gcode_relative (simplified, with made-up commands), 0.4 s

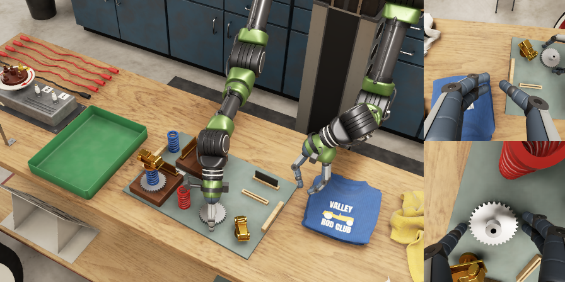R 770 -13 25, -1 -1 -100, -85 -52 1, 95, tips 0 -57 145, 12 56 147, -12 56 147. L 646 216 175, 42 0 -91, 5 -100 2, 16, tips 0 17 146, 12 -16 147, -12 -16 147. Base. Camera 1514 502 1232, -58 -40 -71, -56 83 -1

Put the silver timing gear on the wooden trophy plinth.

T1 G91 G1 X0.8 Y0.2 Z1.3 A0.1 B-0.2 C0.0 S84.0
T1 M100 (thumb) 0.0 6.6 -0.2
T1 M100 (index) 0.0 -6.6 -0.1
T1 M100 (middle) 0.0 -6.8 -0.1
T2 G91 G1 X0.0 Y0.0 Z0.0 A0.0 B0.0 C0.0 S15.7
